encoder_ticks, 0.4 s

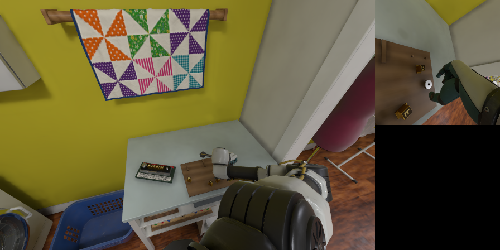R joints -36 57 100 12 -77 94, 191 -602 58, -29 -8 -95, 26 -97 0, 29, tips 16 17 124, 15 77 125, 6 44 74, -10 41 66, -21 39 60. Torso joints 456. Base. Head -50 39. Camera 45 -72 770, 51 -59 -63, -76 -65 0
1635,2699,3181,2182,1176,3123,29,16,17,124,15,77,125,6,44,74,-10,41,66,-21,39,60,456,0,0,2048,1484,2487

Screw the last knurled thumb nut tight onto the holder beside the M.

1694,2622,3122,2126,1191,3061,22,15,22,124,15,73,125,6,44,73,-10,41,66,-21,39,59,456,0,0,2048,1485,2487
